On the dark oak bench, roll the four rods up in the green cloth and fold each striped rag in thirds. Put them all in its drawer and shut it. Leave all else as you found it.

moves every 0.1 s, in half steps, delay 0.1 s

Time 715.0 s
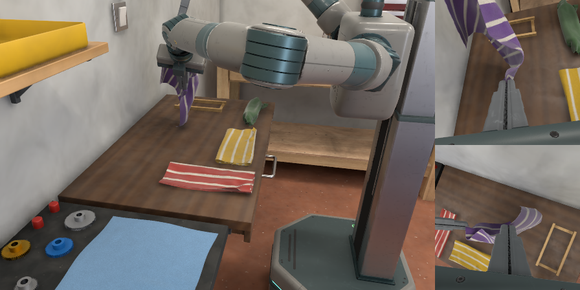C526 R467541567470591472501530596001e555486638 L472582519494574568598516492002e524532404

R492512512482536493500 L471464477482500508500
R492512512482536493500 L470464480482500508500
R492512512482536493500 L470466480482498508500
R492512512481536491500 L471468482482498508500
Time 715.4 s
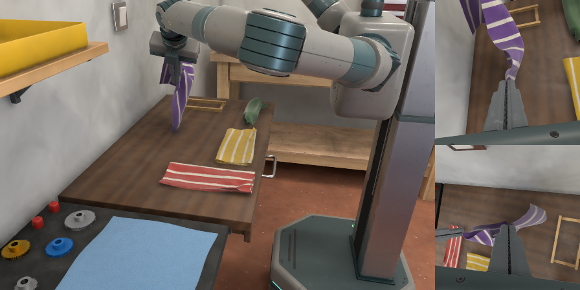C526 R465543569468590469522539589001e556486640 L466577515491580560598519490002e523527407

R492512512483534490500 L471470482482498508500e491460530
R491514510483534490500 L471470482482500508500
R489516511480536489500 L470472485479500507500
R489516509480536489500 L470472485479500507500
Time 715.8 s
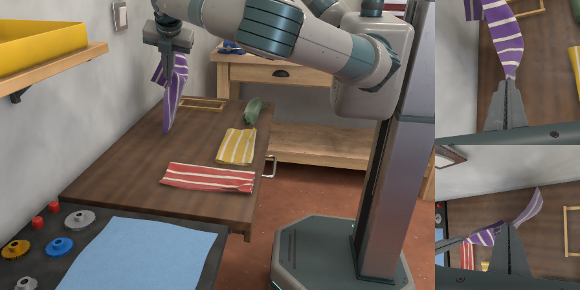C526 R463546571467588466542546578001e556487641 L461572512488585551597521488002e522521411

R489516511479538487500 L468474485479498507500
R487518510477540488500e494504502 L465474484480498509500
R487520510477540486500e494506502 L461474486480498509500
R485522511477540486500 L461474486479498507500
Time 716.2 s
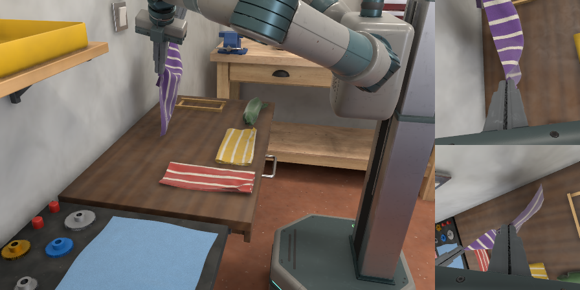C526 R461549572466586463559550563001e556488642 L456569510485590542596523486002e521517416

R483522511476540484500 L460474488477498507500
R483524511476540484500 L460476488477498507500
R482522510476540484500 L460476488480498509500
R484524509478538483500 L460478488480498509500
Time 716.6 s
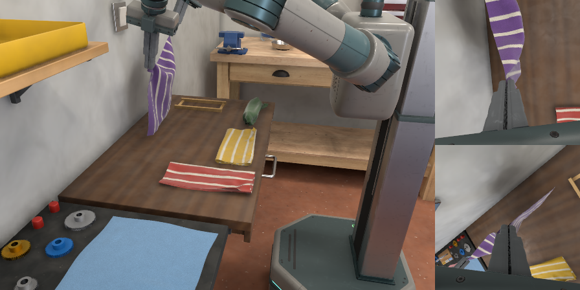C526 R458553573465584459576551541001e556489643 L449565508481593530596525484002e518512423

R486522508479536485500 L463478490482498508500
R486522508480534484500 L466480491481500506500
R488518507481530486500 L469482493483500505500e487478547
R488516507484526487500 L471482493484498504500
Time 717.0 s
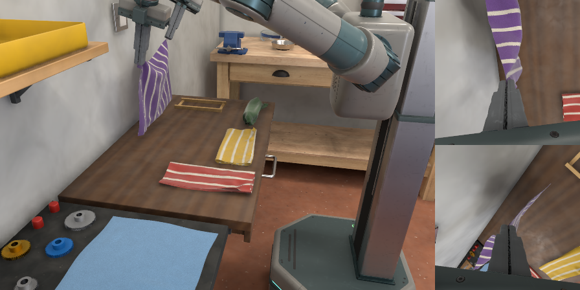C526 R455557575464583457587547518001e555491644 L442562506478595520595526482002e516508430

R490512506487522490500 L476484495487498505500
R493510505488518492500 L482488494489498505500
L490492496
R501502502
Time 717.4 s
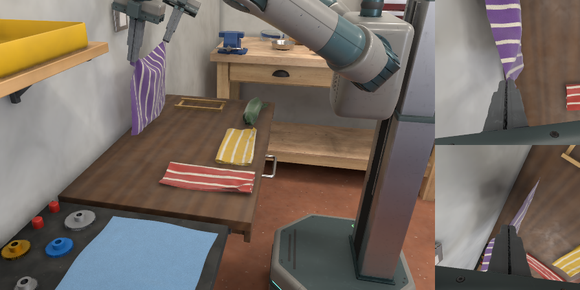C526 R453559576463581455590543503001e554492644 L438560505475596513594527481002e515505435

hold
L503498501
hold
hold
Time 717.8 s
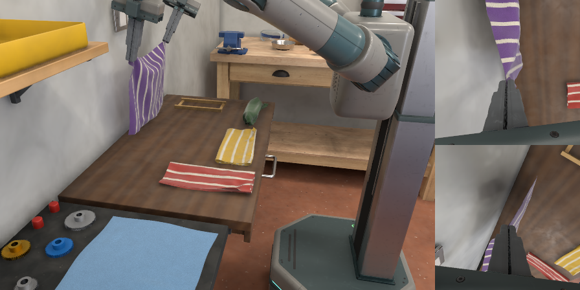C526 R453560576463581454591542502001e553492644 L437560504475596512594527481002e515504436

hold
hold
R502498499
hold
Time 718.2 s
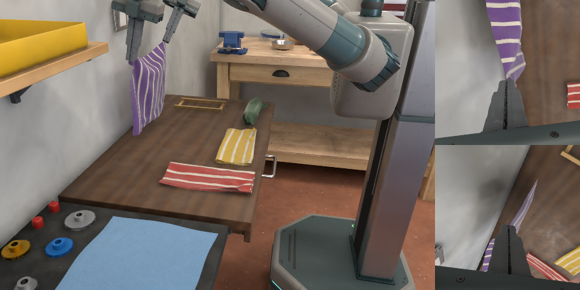C526 R453560576463581454591542502001e553492644 L437560505475596512594527481002e515504436

hold
hold
hold
hold
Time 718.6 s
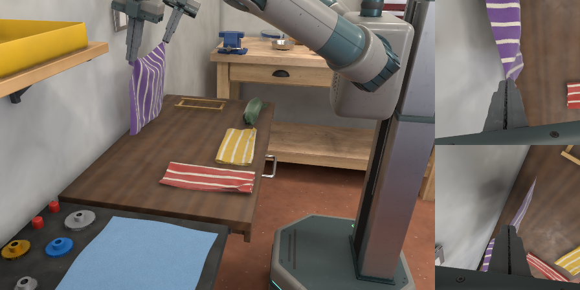C526 R452560576463581454591542502001e553492644 L437560505475596512594527481002e515505436

hold
hold
hold
hold
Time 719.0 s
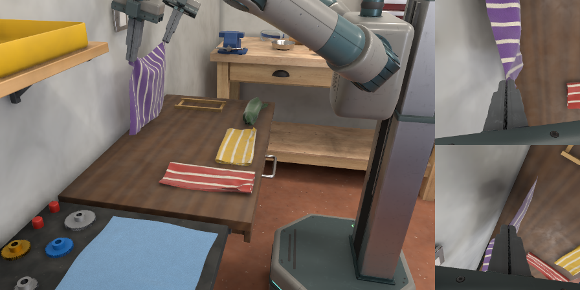C526 R452560576463581454591542502001e553492644 L437560505475596512594527481002e515505436

hold
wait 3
L501498502
R494502502501502502500 L494502502502500504500
R484506504503502503500e483516496 L484506504502500506500
